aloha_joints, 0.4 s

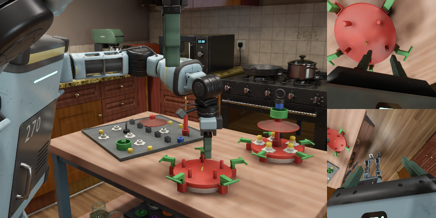R joints 140 45 -89 91 118 -115 52, 422 -265 426, 0 0 -100, 0 -100 0, 110. L joints 107 26 -103 79 91 -81 47, 553 168 83, 3 7 -100, 9 99 7, 52. Torso joints 490. Base. Camera 399 -795 473, 2 97 -25, 100 -2 -2
[1.870, 0.459, -1.802, 1.381, 1.593, -1.415, 0.827, 0.48, 2.449, 0.782, -1.553, 1.582, 2.059, -2.009, 0.914, 1.00, 0.490, 0.000, 0.000, 0.000]

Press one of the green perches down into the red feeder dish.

[1.864, 0.489, -1.809, 1.446, 1.579, -1.418, 0.819, 0.81, 2.449, 0.782, -1.553, 1.582, 2.058, -2.009, 0.914, 1.00, 0.490, 0.000, 0.000, 0.000]
